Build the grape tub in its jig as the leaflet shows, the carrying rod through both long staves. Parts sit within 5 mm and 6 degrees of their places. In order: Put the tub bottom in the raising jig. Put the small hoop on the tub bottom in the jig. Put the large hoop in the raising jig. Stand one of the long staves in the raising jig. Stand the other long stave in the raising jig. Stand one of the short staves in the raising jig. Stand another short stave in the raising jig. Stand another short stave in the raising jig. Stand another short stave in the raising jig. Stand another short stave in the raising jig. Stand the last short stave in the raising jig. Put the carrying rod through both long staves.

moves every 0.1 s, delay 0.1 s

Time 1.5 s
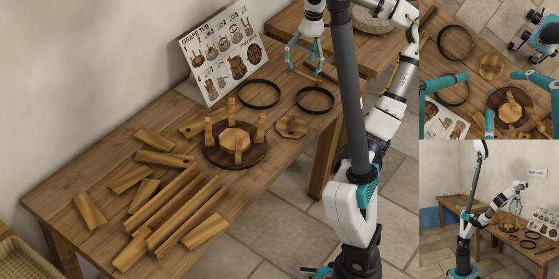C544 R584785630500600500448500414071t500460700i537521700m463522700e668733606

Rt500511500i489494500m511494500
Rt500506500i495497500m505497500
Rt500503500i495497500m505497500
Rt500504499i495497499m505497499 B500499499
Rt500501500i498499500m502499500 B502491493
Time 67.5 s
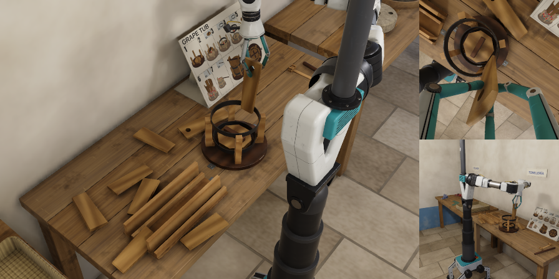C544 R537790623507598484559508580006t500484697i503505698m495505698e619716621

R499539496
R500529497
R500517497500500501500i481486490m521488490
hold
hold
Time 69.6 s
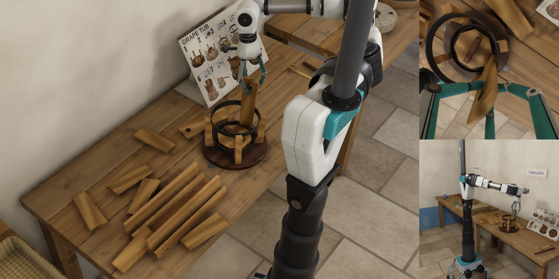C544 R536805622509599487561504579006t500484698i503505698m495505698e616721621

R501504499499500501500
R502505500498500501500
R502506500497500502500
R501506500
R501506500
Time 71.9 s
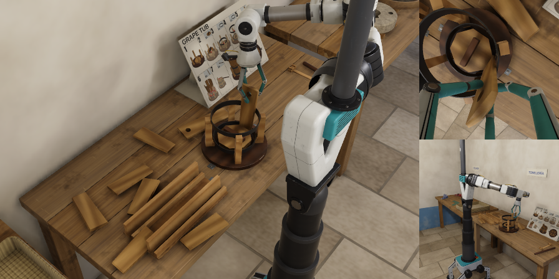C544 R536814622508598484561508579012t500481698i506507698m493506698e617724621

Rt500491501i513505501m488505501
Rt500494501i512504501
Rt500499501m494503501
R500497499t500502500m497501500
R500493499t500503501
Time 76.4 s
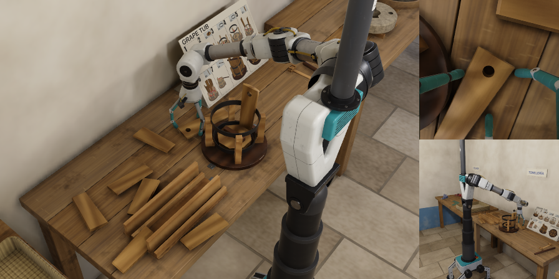C544 R482856631500600500442500581095t500447699i547527699m452528699e560747608

Rt500497500i489494500m511494500
Ri490493500m511494500
Ri490493500m510494500
R501501498i490493501m510494501
Ri490494500m509494500
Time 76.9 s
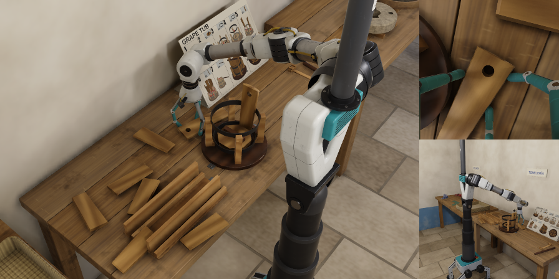C544 R482856631500600500442500581078t500444699i534520699m465520699e560747608

Rt500508500i495496499m506496499
Rt500515499i489493497m512493497
Rt500520498i484490495m517490495
Ri486491496m514490496
Rt500520498i485490497m515490497
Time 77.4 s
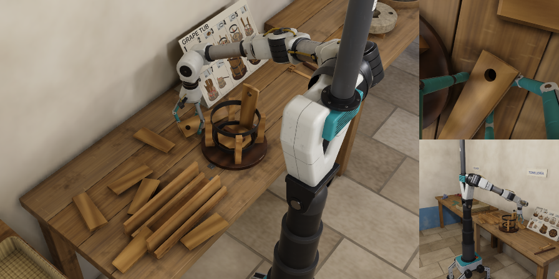C544 R482857631500600499442501581040t500459698i517511695m484510695e560747608

Rt500518498i488492498m512492498
Rm509495499
hold
Rt500511499i491494499m509495499
Rm509495498
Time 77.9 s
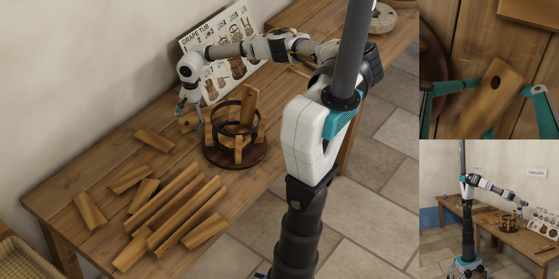C544 R482857631500600500442500581009t500478696i505502694m495502694e560747608

Rt500510499i489494498m510495498
Rt500506499
Rt500503500i494498499m506499499
Rt500500501i496500500m504500500
Rt500498502i498501501m502501501
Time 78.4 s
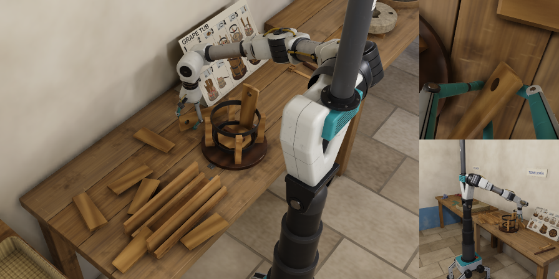C544 R482857631500600500442500581004t500484696i504501696m495501696e560747608

R500497498t500497502i500502501m500502501
R499494498t500494502i507505502m493506502
R499490498t500492502i515509502m486510502
R498484497t500493501i516509502m484510502
R498481497i511506501
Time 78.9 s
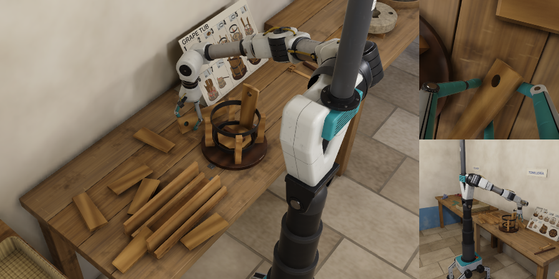C544 R481855631500600500442500581032t500475699i518511700m482511699e561746609

R499483497
R499488497
R500493498
hold
hold
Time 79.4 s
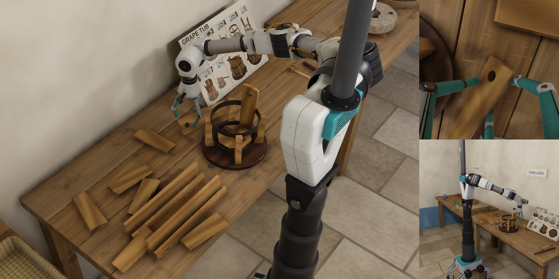C544 R481850630500600500442500581040t500474699i523513700m477514700e561744610

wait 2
R504500497t500502500i497499499m503498499
R507502495t500506498i491495497m508495497
R510504493t500511497i485492496m515491496
R510504493500499500500t500513496i484491495m516490495
R507503494t500496502i507504502m494502502
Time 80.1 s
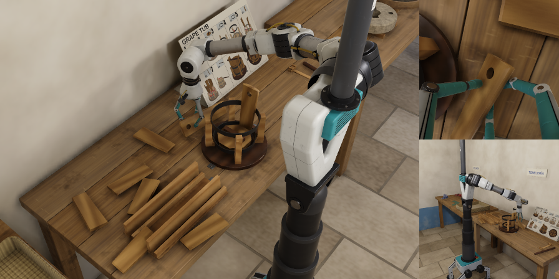C544 R483851629500600500441500581016t500482697i509507696m490508697e564744611

Rt500494503i513506504m488504504
Rt500493503i515506504m486505504
Rt500501501i500499501m500499501
Rt500509500i490494500m510494500
Rt500514499i488494499m512493499
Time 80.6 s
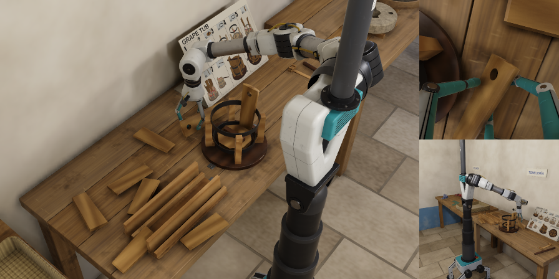C544 R484852628500600500441500581028t500479700i518510700m482511701e565745611

Rt500503499i498499499m503498499
Rt500504497i496497497m505496496
Rt500506497i494495497m507495496
Rt500510497i490494497m510493496
Rt500511497i491494497
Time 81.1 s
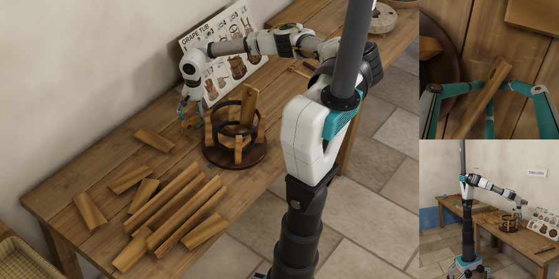C544 R484852628500600500441500581011t500485699i508507697m492507697e565745611

Rt500511497i491493497m509493497
Rt500513496i492492496m510492496
Rt500514496i491491496m510491496
Ri492491496m508491496
hold
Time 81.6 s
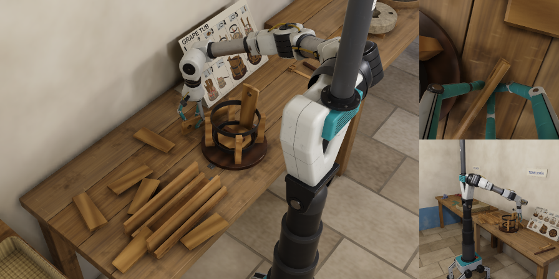C544 R484852628500600500441500581008t500486699i506507697m495507697e565745611

R501496499t500511497i496492498m504492498
R501493499t500509498i498494499m501494499
R502488500501500499500t500508498i500495499m499495499
R504482501t500507498i501495500m498495500
R506475503501500499500t500506498i503496500m498496500
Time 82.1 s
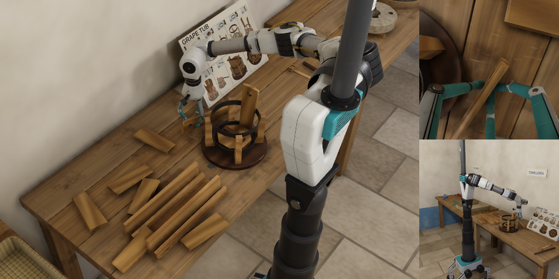C544 R485849629501600500441500581010t500485700i506507698m493507698e566743612

R508468505501500499500m498496500
R512463508501500498500t500506498i504497500m498496500
R516460510501500498500m498497500
R521458515501500498500t500505498
R526458518501500498500i501497500
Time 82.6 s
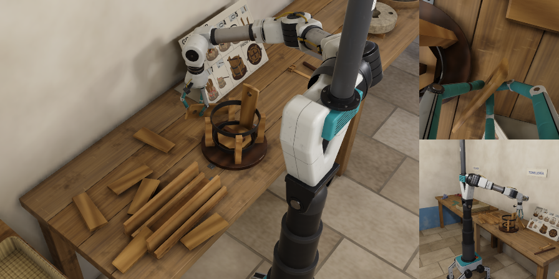C544 R491834634503600502441500581013t500484699i510507698m491507698e572736617

R530459522
R534463524501500498500i500498500
R535467526501500498500
R535472525501500498500m501497499
R530475522501500498500t500504499
